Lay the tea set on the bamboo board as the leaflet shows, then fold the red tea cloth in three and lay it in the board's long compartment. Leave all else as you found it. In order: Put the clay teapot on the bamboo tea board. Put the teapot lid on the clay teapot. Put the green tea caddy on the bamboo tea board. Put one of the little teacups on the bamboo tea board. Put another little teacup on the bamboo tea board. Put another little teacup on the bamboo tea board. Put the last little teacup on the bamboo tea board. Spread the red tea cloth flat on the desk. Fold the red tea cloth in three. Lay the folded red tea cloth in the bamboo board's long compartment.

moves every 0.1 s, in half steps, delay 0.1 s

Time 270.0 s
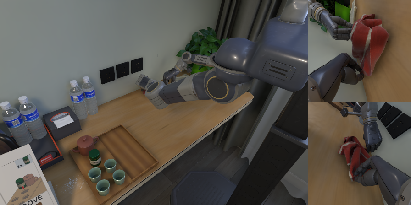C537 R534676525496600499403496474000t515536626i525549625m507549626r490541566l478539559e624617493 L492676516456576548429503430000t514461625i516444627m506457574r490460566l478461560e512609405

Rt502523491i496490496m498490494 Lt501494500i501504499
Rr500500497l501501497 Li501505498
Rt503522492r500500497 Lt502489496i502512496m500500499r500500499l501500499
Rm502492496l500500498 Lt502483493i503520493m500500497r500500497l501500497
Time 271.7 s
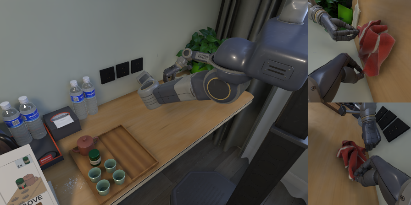C537 R534669525496600499403496474000t514538625i524548625m505547625r490542556l478542551e626616494 L494669514456576547429503429000t514461625i516445626m506455563r490458556l478459551e505606401

R502484499 L505484493m500500501
Ll501500501
hold
hold
R502484490500498500500 L503480489499500498500
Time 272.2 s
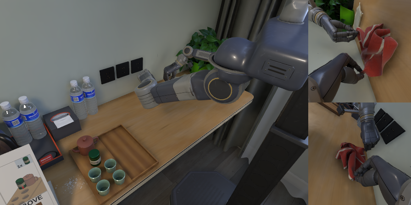C537 R534666525497600499403496474000t514538625i524548625m505547625r490542556l478542551e627615495 L494667513456576547429503429000t514461625i516446626m506455563r490457557l478458551e502604398

R502466483502496499500 L503462480
R506448477503494501500 L503444471497498499500
R506436469503492501500 L506434460496498497500e455448467
R508430464503490501500 L508428451495498496500t502487496i502512496
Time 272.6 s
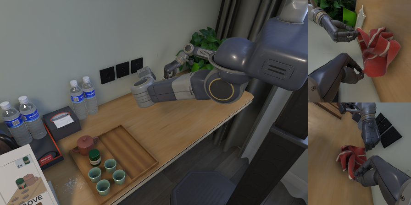C537 R535660522496600500404496471000t514538625i524548625m505547625r490542556l478542551e628614496 L495660510456577546430502429000t514461625i516446626m506455563r490457557l478458552e497599395

R510428459504490500500 L508428446494496494500
R511428456504488500500e512484514 L509426443494496494500t502485495i502514495
R511428453504488500500e508480516 L510426438494498494500t502484494i503516494m500500499l500500499
R512428451503486501500e506480515 L509426436493498495500t502482494i503517494
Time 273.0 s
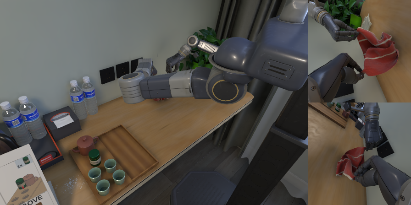C537 R537644514496600503407497464000t514538625i524548625m505548625r490542556l478542551e632612498 L496644499458580542431502427000t514461625i516446626m506455563r490457557l478458552e488587384

R511428449503486501500 L508426434492496493500t503480493i504519493e478448450
R513428448505486502500 L510428434494496492500t502478492i503521491
R513430448505486502500 L510430434494496492500t503478492i504520492r500499499
R512438446504486503500 L511436431494496492500
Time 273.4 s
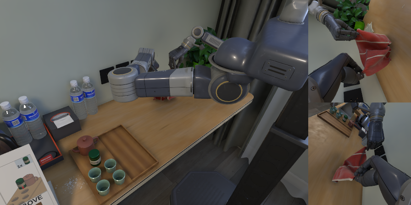C537 R539628503494600506411498454000t514538625i524548625m505548625r490542556l478542551e633607501 L498628484461584537433502426000t514462625i516447626m506455563r490457556l478458551e483577372

R513446443504486503500 L509442427494496492500e495460444
R514454441505484502500 L510450425492496493500e499466442
R516462440505484502500 L511460422492498493500e503476437
R516472440504484503500 L510470420494496492500e507482433
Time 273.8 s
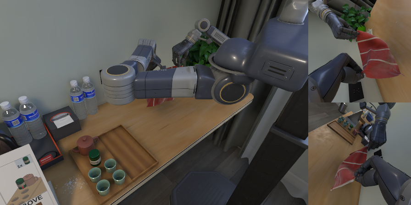C537 R542616491492599510417498445000t514538625i524548625m505548625r490542556l478542551e632604503 L500616468464588532436501423000t514461625i516446626m506455563r490457556l478458551e482569358

R516480440504484503500 L512478419494496492500
R515486438505482502500 L512484421492496493500
R516492440505482502500 L511490422491496491500
R516496440505484504500e496500500 L509494423493496490500e523500431
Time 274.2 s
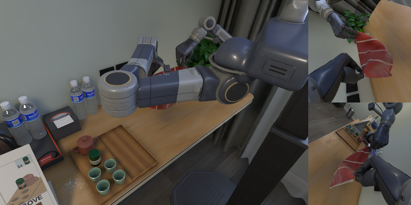C537 R545611478488599512424499434000t514538625i524548625m505548625r490542556l478542551e631603503 L503611450468591526438501422000t514461625i516446626m506455563r490457556l478458551e484566343

R516498440503484505500 L511498422494496492500e528498429
R517498441505484504500 L511498422494496492500t502481493i503518493
R517498441505484504500 L511496422494496492500t502483494i503516494
R515498442504484503500 L510496425492496493500t502481493i503518493
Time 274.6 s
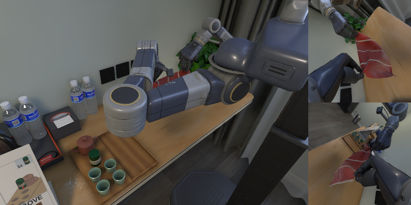C537 R547610467484598514432499426000t514538625i524548625m505548626r490542556l478542551e629604503 L505611435473594521440501420000t514461625i516446626m506455563r490457556l478458551e491566326

R515498447502484504500 L510498429492496493500t503483494i503517494e541502444
R512498459502488504500 L508498446494498494500t502481493i503518493e535500454
R508498473501492502500 L505498463495498496500t502486496i502513496
R505500488 L504500482t502488496i502511496
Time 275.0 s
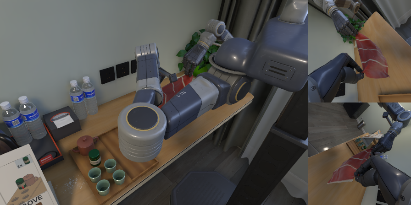C537 R550610454479597515442500419000t514538625i524548625m505548626r490542556l478542551e626604503 L507610418478596516443501418000t514461625i516446626m506455563r490457556l478458551e500568313

R503500496 L502500495
Lm500500501l500500501
R503498501 Lr500501501
hold
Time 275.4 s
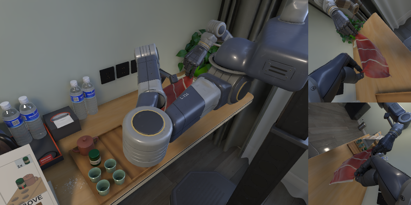C537 R550610452479597514443500418000t514538625i524548625m505548626r490542556l478542551e625604503 L507610415479597515443500418000t514461625i516445626m506455563r490457556l478458551e502568312

hold
Lt502489497
hold
hold
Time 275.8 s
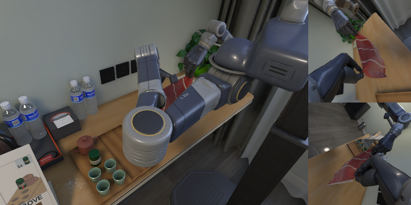C537 R550610452479597514443500418000t514538625i524548625m505548626r490542556l478542551e625604503 L507610415479597515443500418000t514460625i516445626m506455563r490457557l478458551e501568312

hold
hold
hold
hold
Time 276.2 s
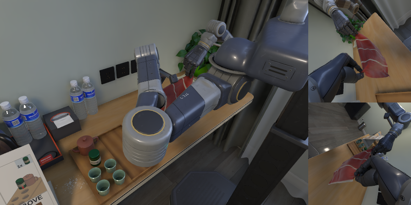C537 R550610452479597514443500418000t514538625i524548625m505548626r490542556l478542551e625604503 L507610415479597514443500418000t514460625i516445627m506455563r490457557l478458551e501568312

hold
hold
hold
hold
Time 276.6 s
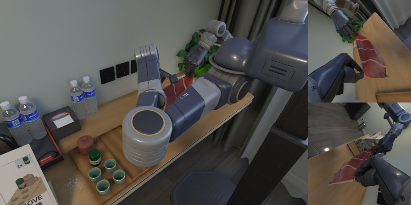C537 R550610452479597514443500418000t514538625i524548625m505548626r490542556l478542551e625604503 L507610415479597514443500418000t514460625i516445627m506455563r490457557l478458551e501568312

hold
hold
hold
hold
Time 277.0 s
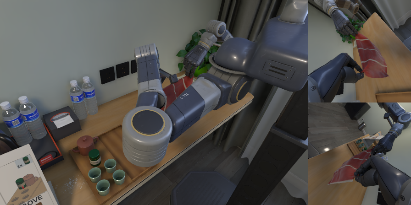C537 R550610452479597514443500418000t514538625i524548625m505548626r490542556l478542551e625604503 L507610415479597515443500418000t514460625i516445627m506455563r490457557l478458551e501568312

hold
hold
hold
hold
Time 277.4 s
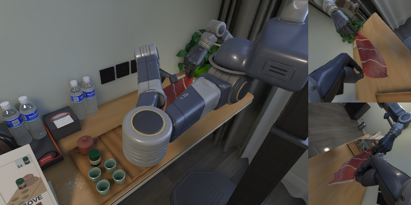C537 R550610452479597514443500418000t514538625i524548625m505548626r490542556l478542551e625604503 L507610415479597515443500418000t514460625i516445627m506455563r490457557l478458551e501568312

hold
hold
hold
hold
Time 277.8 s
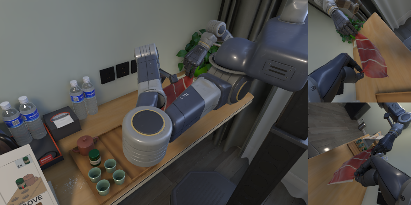C537 R550610452479597514443500418000t514538625i524548625m505548626r490542556l478542551e625604503 L507610415479597515443500418000t514460625i516445627m506455563r490457557l478458551e501568312

hold
hold
hold
hold
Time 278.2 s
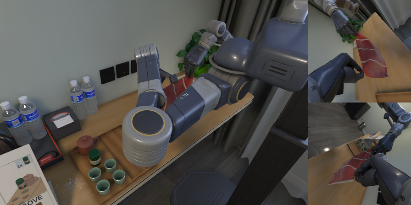C537 R550610452479597514443500418000t514538625i524548625m505548626r490542556l478542551e625604503 L507610415479597515443500418000t514460625i516445627m506455563r490457557l478458551e501568312

R500516504 L497516504
R495536512 L490536507
R491550521 L484550513
R488558524501500502500 L481556519t502487496i502515495e487530518
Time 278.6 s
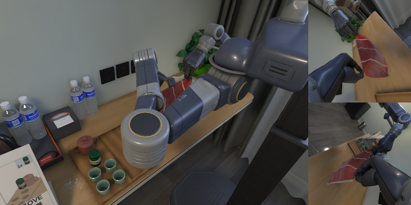C537 R550614454479597514443500418000t514538625i524548625m505548626r490542556l478542551e627607501 L506614416479597515443500418000t514460625i516444627m506455563r490457557l478458551e501570313

R481562533 L474560527501500502500t502486495i502517494r499499499e482528525
R472562542503500501500e517520484 L467562536502500504500t502484494i503519493m500500499e479530534
R464562548504500503500e510514488 L462564543t503483493i504520492e477534542
R459562551e505514488 L459562547502500504500t503481493i504522492e475534547
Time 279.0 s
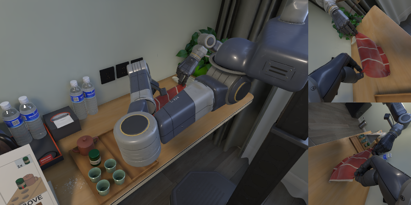C537 R545627460478597515444500417000t514539625i524548625m505549626r490542556l478542551e632613496 L500627422478596515443500418000t513460625i516444627m506455563r490457556l478458551e497577318

R460564553502502504500e497514490 L458562549503500505500t503480492i504523491l501500499e478536548
R460562553505502504500e493512490 L458562549503500505500e481536551
R460562553505500504500e487508493 L458560549503500505500e484536551
R459562551 L456560550503500505500e487536552
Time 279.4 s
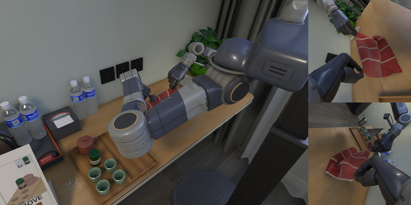C537 R534643473476596517443500418000t514539625i524548625m505549626r490542556l478542551e632616494 L490643435476596517443500418000t514459625i517445627m506455563r489457556l478458551e492585329

R459562551502500504500 L456562550e489536556
R460562553503502505500 L456562550502500504500e494540557
R460562553505502504500 L456560550503500505500e497538558
R460558553 L457558548e500534559
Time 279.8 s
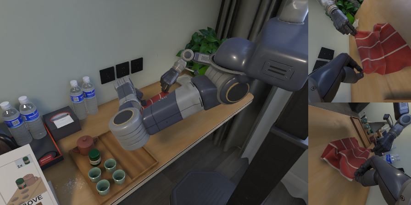C537 R525657484474595518443500418000t514539625i524548625m505549626r490542556l478542551e627617493 L480657446474595518443500418000t514459625i517445627m506455563r489457556l478458551e490593341

R463552549502500504500 L460552544502500504500e501530558
R465546546 L463544542e504526554
R469536539m500490494 L468536537502498504500e505522552
R475528534 L471530531e505516547
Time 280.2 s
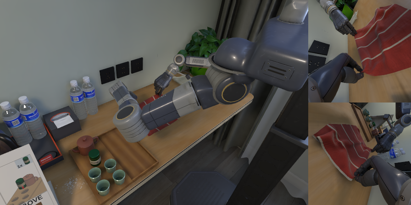C537 R517668493472594518444500417000t514539625i524549625m505549626r490542556l478542551e619616493 L473667455473594519442500418000t514459625i517445627m506455563r489457556l478458551e490600354

R479522529 L476522524e504512541
R483516523 L483516518e504510534
R491508514 L489506510e502506521
Le500502509
